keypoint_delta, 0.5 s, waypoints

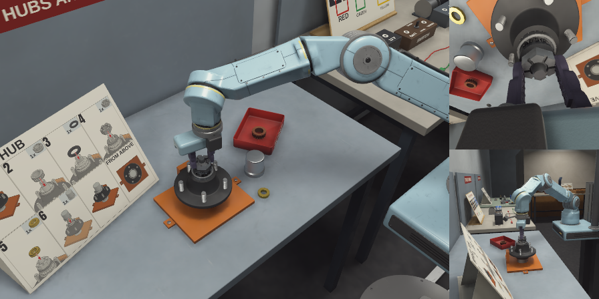R -39 738 747, 0 100 -1, -89 0 -46, 35. Base. Camera 1755, 0 69 72, 100 0 0

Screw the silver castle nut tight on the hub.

R500501483471500468532500535 B500500500
